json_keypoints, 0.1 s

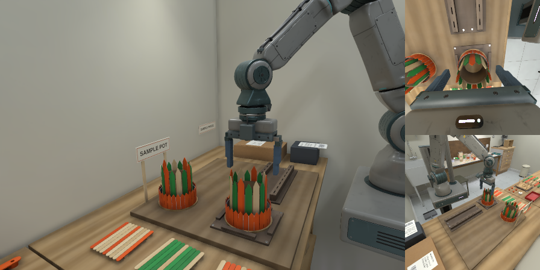R 367 284 155, 1 -1 -100, -99 -13 -1, 110. Camera 110 801 363, 61 -76 -21, -78 -62 -4
{"arm": {"points": [366.0, 285.1, 275.4, 431.3, 292.8, 155.9, 302.4, 276.0, 155.1]}}

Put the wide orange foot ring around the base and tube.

{"arm": {"points": [366.3, 285.4, 320.3, 431.3, 293.0, 200.6, 302.4, 276.1, 200.1]}}
